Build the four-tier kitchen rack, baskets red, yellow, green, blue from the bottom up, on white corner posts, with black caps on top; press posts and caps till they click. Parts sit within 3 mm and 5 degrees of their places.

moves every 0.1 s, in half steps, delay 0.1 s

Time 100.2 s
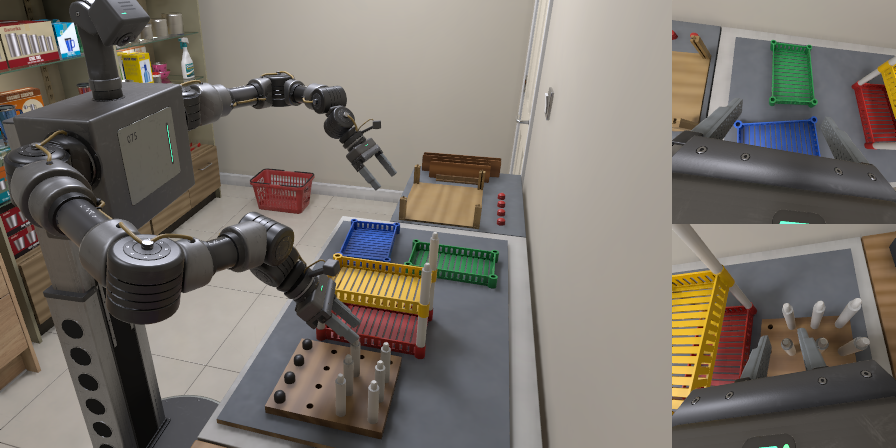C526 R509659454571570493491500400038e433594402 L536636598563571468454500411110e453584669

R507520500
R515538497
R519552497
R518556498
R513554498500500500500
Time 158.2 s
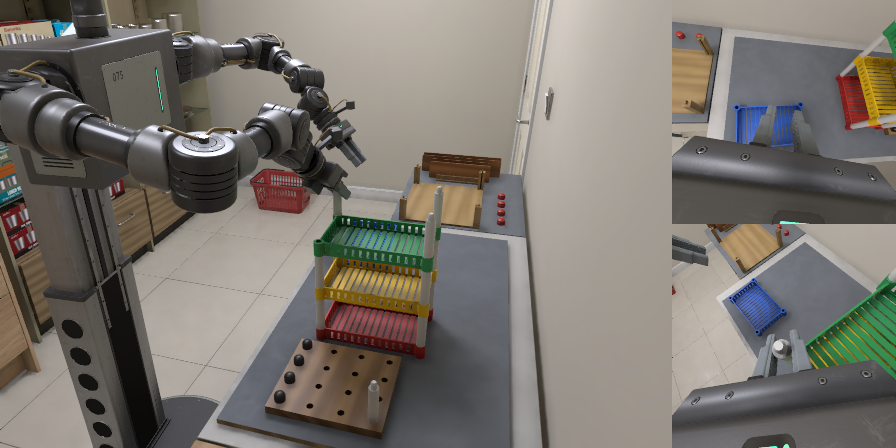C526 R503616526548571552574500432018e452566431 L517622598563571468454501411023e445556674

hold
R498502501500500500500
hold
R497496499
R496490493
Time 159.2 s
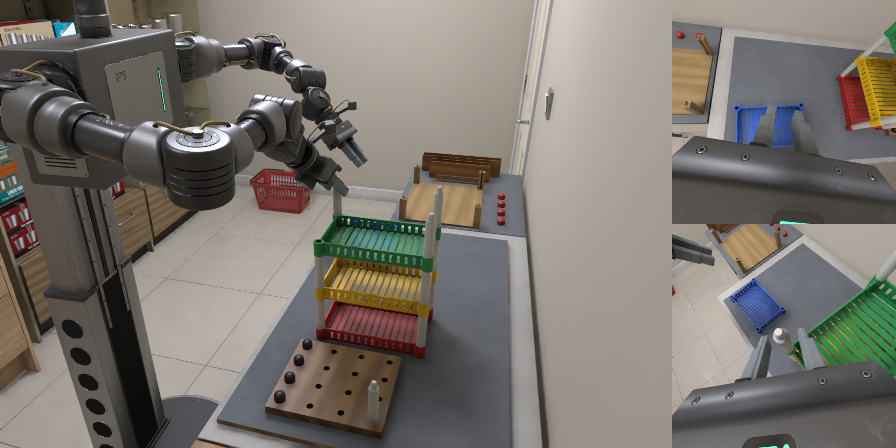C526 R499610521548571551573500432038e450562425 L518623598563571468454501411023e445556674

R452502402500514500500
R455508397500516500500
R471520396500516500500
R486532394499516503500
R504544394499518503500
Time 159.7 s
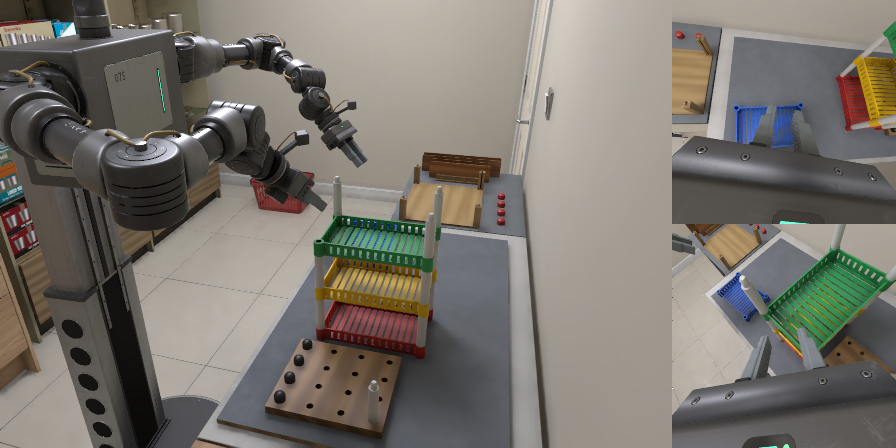C526 R489611497555571545564499423038e436561405 L518622597563571468453501411023e445556674

R516550398500522500500
R525556401500526500500
R530560405500526500500e447532468
R535562412500522500500e456530477
R539564411499522498500e462530482
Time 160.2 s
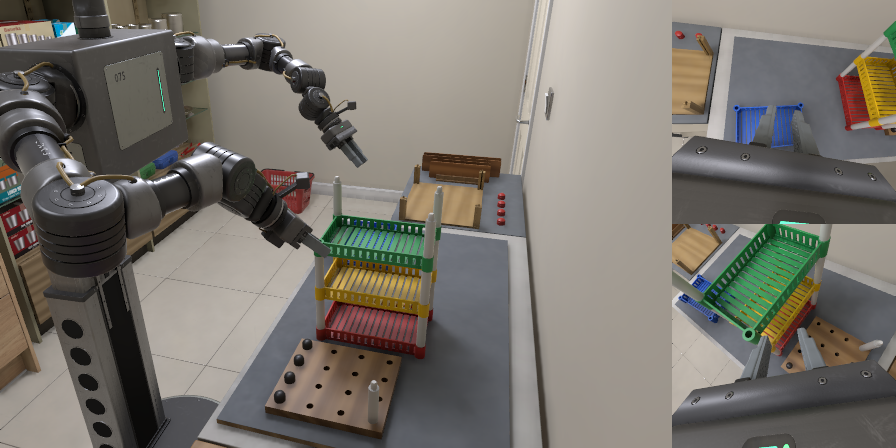C526 R493624471562571534548500412038e420569392 L518622597563571468454501411023e445556674

R542564412499520498500
R543564413500520500500
R543564413500520500500
R543564416502518499500
R543564416501518497500
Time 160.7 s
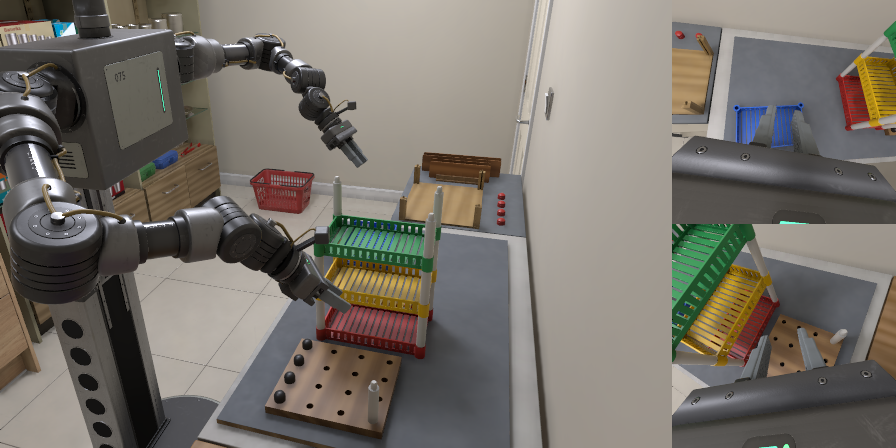C526 R504640448567571522531500405038e413577390 L518622597563571468454501411023e445556674

R541562417499516498500
R540558423500514500500
R534552432500512500500
R525538452500510500500
R516524470
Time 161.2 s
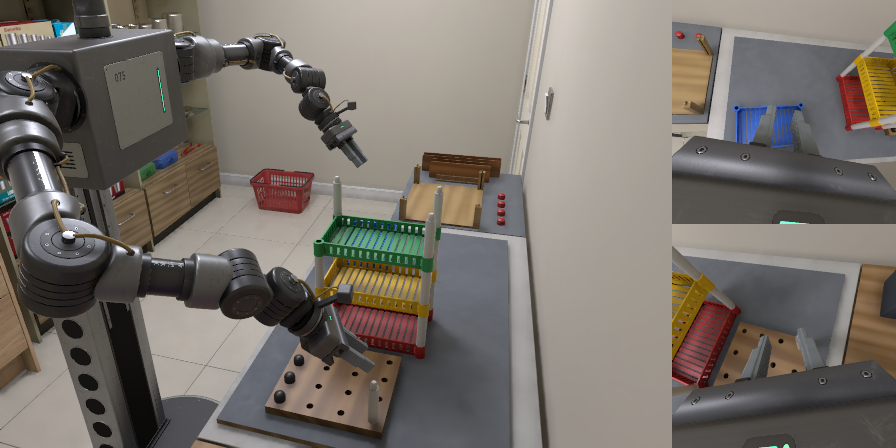C526 R514656428569571513518500402038e413584392 L518622597563571468454501411023e445556674

R508508487
R501502497499502498500
hold
hold
hold
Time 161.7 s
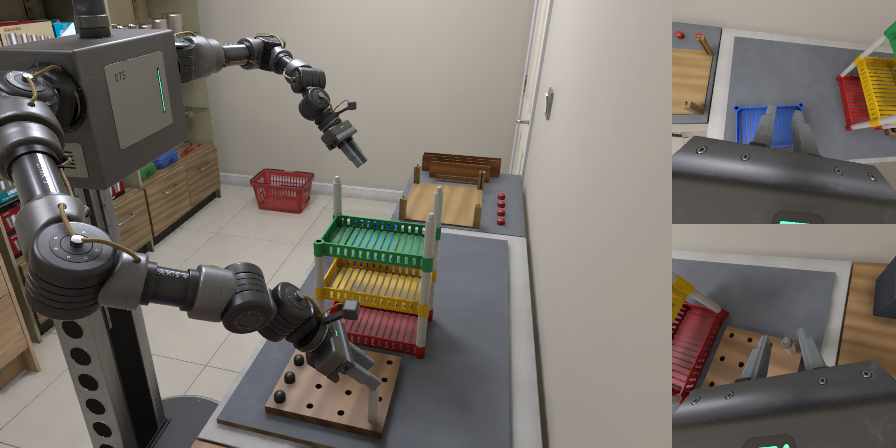C526 R516659424570571511515500401038e414585393 L518623597563571468454501411023e445556674

R504508499
R510520501
R517538503
R522552504
R519556504
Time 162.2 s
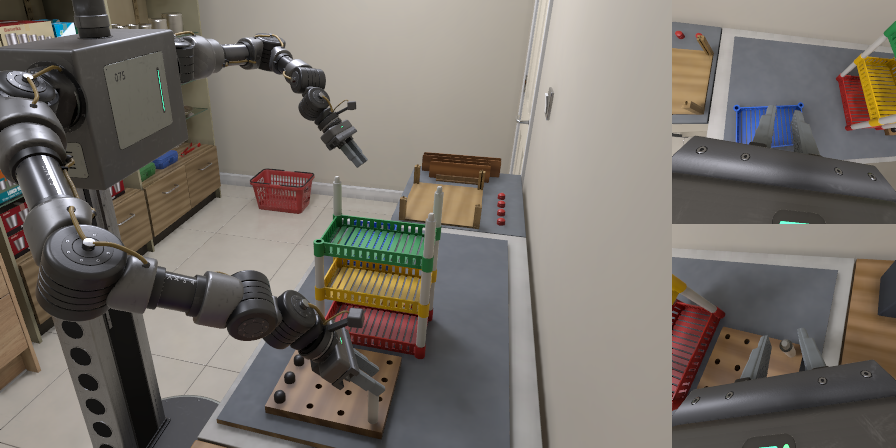C526 R518664424570571511515500401038e415588396 L518622597563571468454501411023e445556674

R513552501
R506542501500500500500
R503528501
R500512500
hold
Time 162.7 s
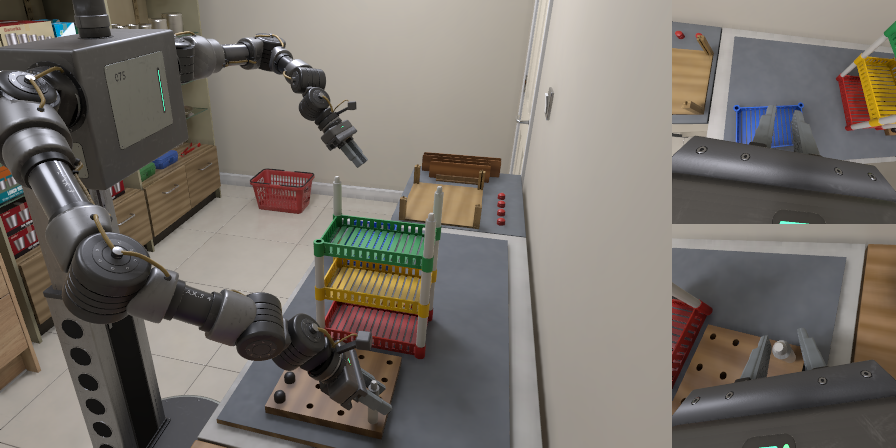C526 R521675424570571511516500401038e420594403 L518622597563571468454501411023e445556674

hold
R500500500500500500462
hold
hold
hold
hold
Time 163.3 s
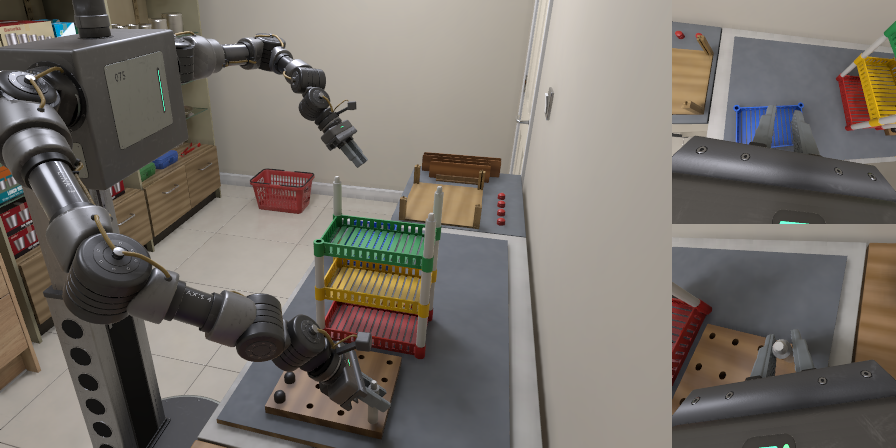C526 R521675424570571511516500401019e420595403 L518623597563571468454501411023e445556674

hold
R499498498
R499488498
R500474500
R499452503
R497436509
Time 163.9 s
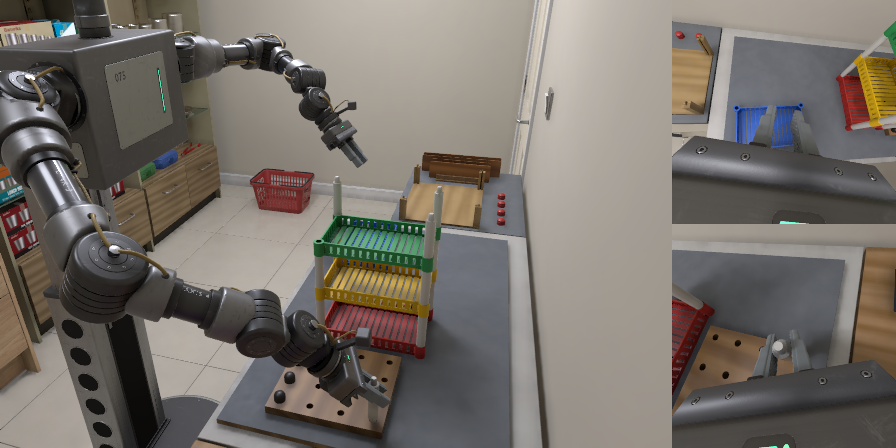C526 R521672424570571511516500401018e419593402 L518623597563571468454501411023e445556674

R488428529500496500500
R479430558501490502500
R472430574500486500500e494462477
R470430581500484500500
R469430583500484500500
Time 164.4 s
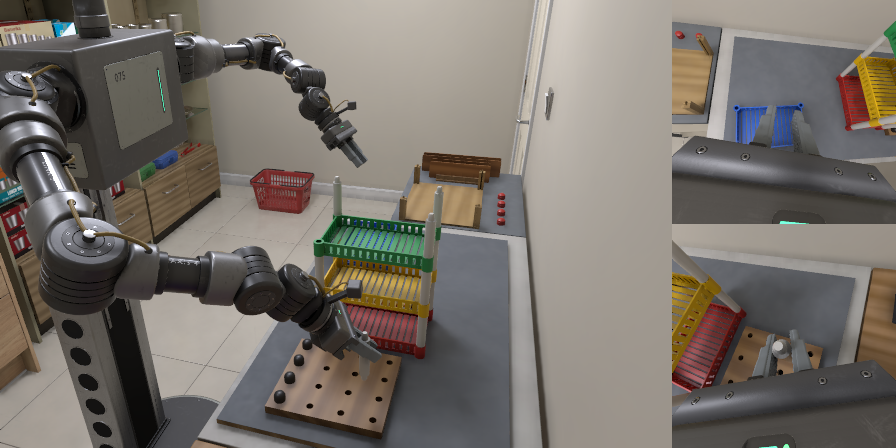C526 R516654436569571515522500402018e417585395 L518623597563571468454501411023e445556674

R467430584501484502500
R466432583501482502500
R467428584500480500500
R467428584500480500500
R467430587500482500500
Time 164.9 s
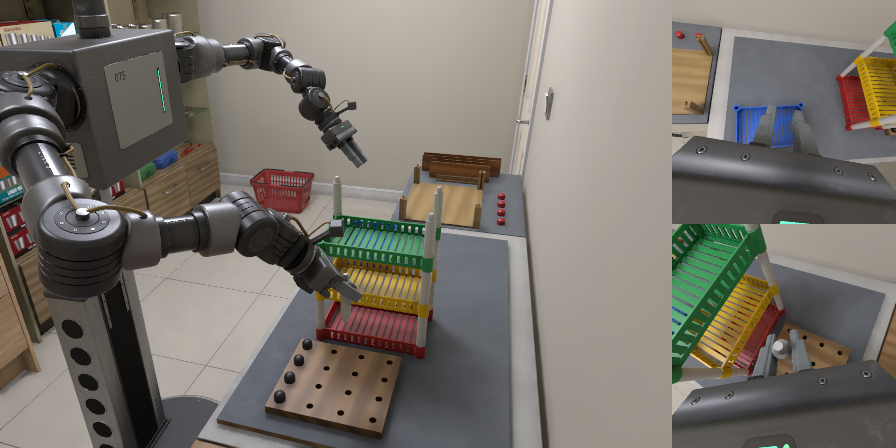C526 R508636457566571526537500407018e419577394 L518623597563571468454501411023e445556674

R466430586501482502500
R467430584501482502500
R468430582500482500500
R468430582500484500500
R471436575500486500500e545450535
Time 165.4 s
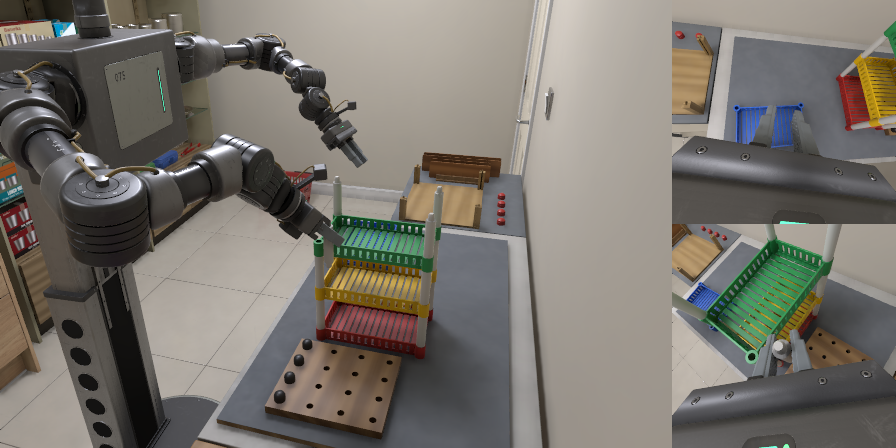C526 R499618479561571536551500414018e427568398 L518623597563571468454501411023e445556674

R476446564501490502500
R482468546501492502500
R487488528
R495498511500498500500
hold
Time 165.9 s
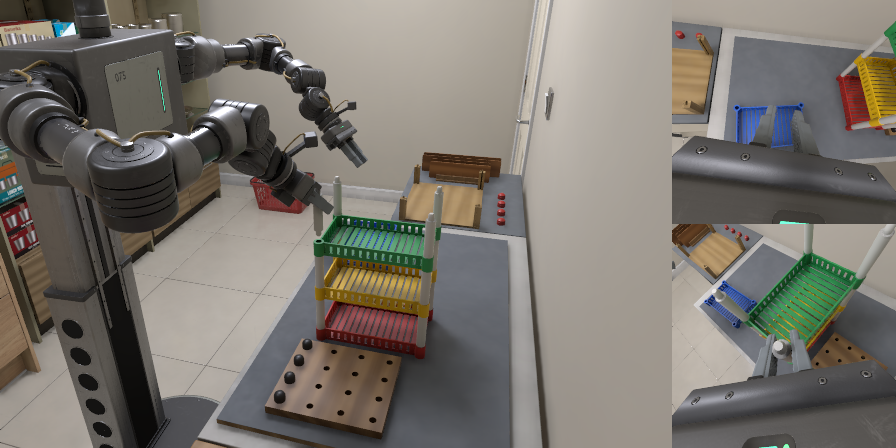C526 R494609492558571540557500418018e436560404 L518623598563571468454501411023e445556674

hold
hold
hold
R499504503
R501510502
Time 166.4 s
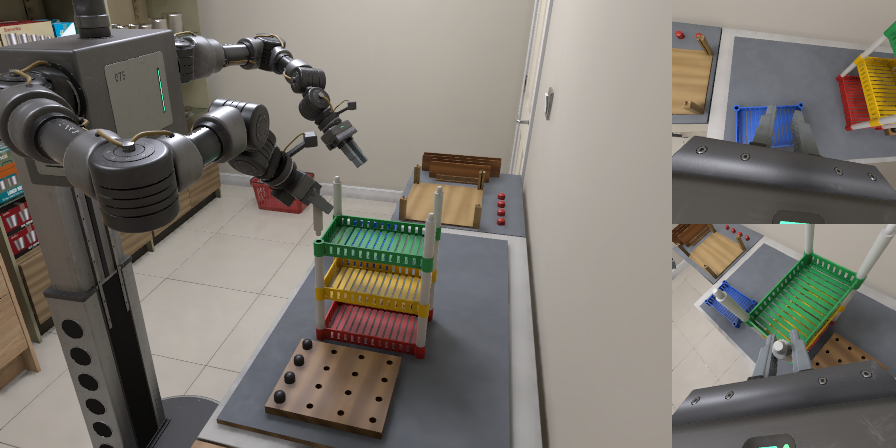C526 R494609492558571540557500418018e436560404 L518623598563571468454501411023e445556674

R500518500
R499522498
R499528498
R500530500
R502530499
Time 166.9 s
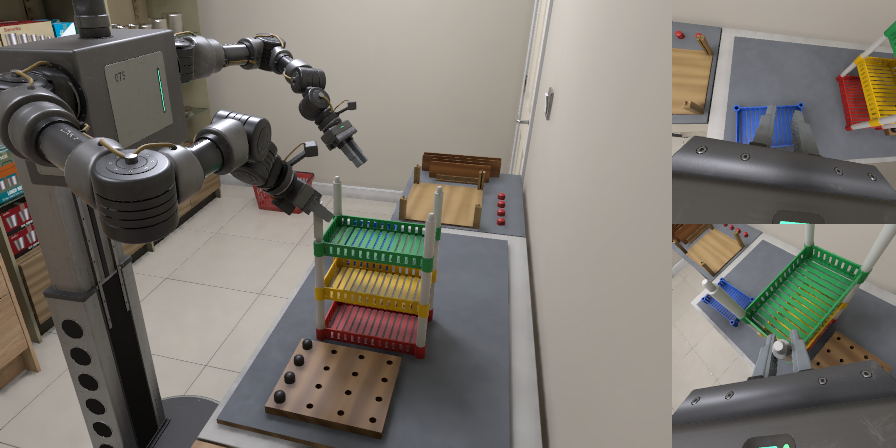C526 R494614492558571540557500418018e435563404 L518623597563571468454501411023e445556674

R502526499499500503500
R502532496
R504540495499500506500
R504540495
hold
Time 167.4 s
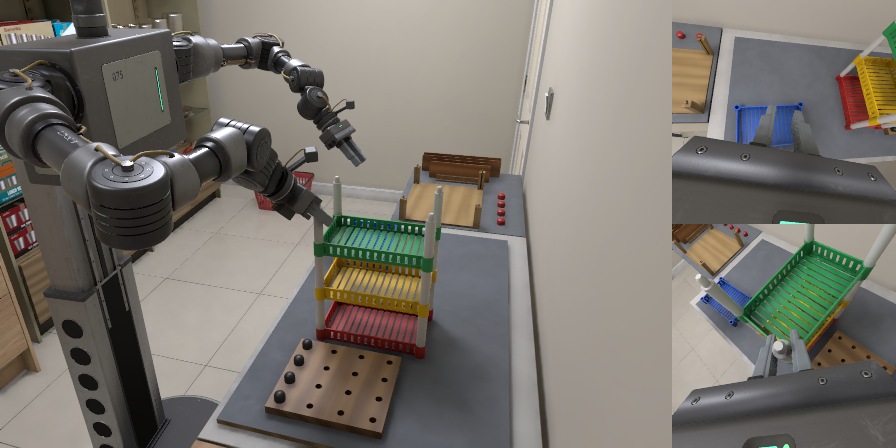C526 R494616492558571541557501418018e434566404 L517622598563570467454501411023e445556674

hold
hold
hold
R503530498498500504500 L508514490501498504495
R502522499 L509530482503498508500
R502512499498500501500 L509556467506494516500
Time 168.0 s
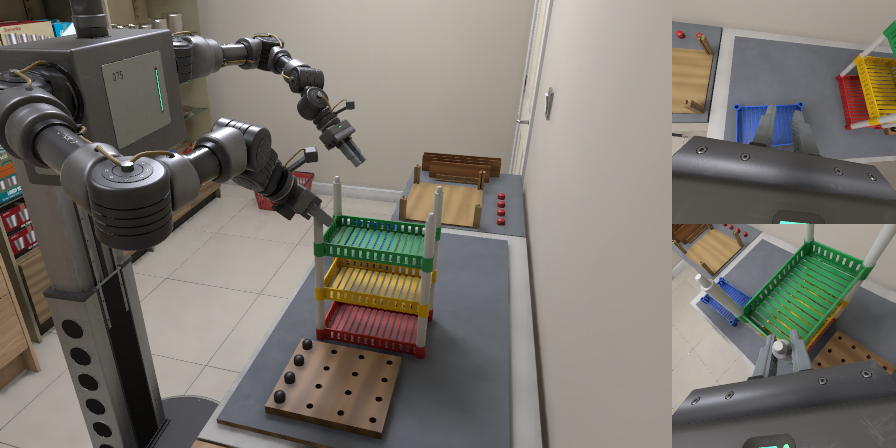C526 R494616492558570541557501418018e434566404 L517623597563571468454500411020e446556673

R500504500498500501520 L508578458508490523500
L505592451510488529500
R499502498 L503596450512486533500
R492490496 L500596450513486534500e585524397
R484476491 L497594449513486534500
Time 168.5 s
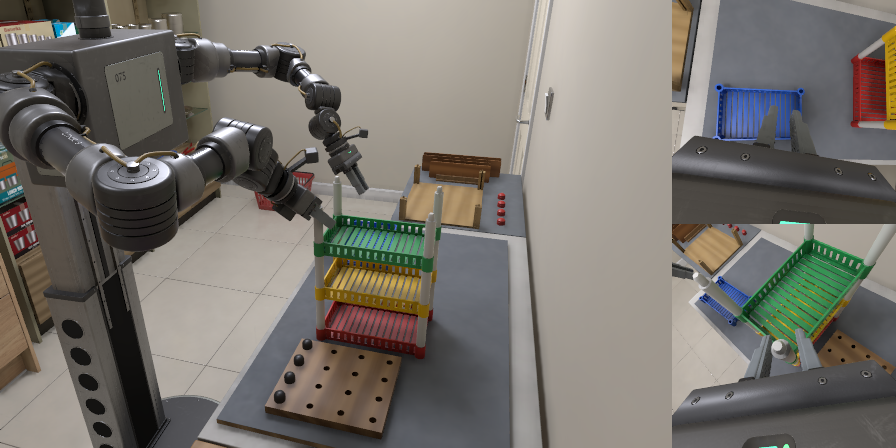C526 R495616492558571540557500418038e435566404 L519643587548585478462498408018e463562658

R478458486 L497594449515486533500
R476444482 L497594449515486533500
R483432485 L498592451511488531500
R491432487e497438488 L500582454509488525500
R492450470500502500500 L499562467507492517500
